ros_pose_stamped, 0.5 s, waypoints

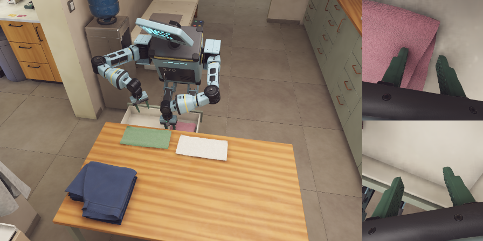R 430 -172 824, -8 18 -98, 53 -83 -19, 59. L 487 28 703, 1 14 -99, 1 -99 -14, 42. Base. Camera 1740 327 2033, -71 -13 -69, -17 98 0
right_pose: {position: {x: 0.4302, y: -0.1723, z: 0.8242}, orientation: {x: -0.956, y: -0.277, z: 0.014, w: 0.097}}
right_gripper: {position: 0.0588}
left_pose: {position: {x: 0.4865, y: 0.0281, z: 0.7034}, orientation: {x: -0.998, y: -0.003, z: -0.003, w: 0.068}}
left_gripper: {position: 0.0424}
base: {forward: 0.0000, left: 0.0000, turn_left: 0.000}

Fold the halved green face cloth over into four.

left_pose: {position: {x: 0.4860, y: 0.0290, z: 0.6974}, orientation: {x: -0.998, y: -0.003, z: -0.004, w: 0.067}}
base: {forward: 0.0001, left: 0.0001, turn_left: 0.000}
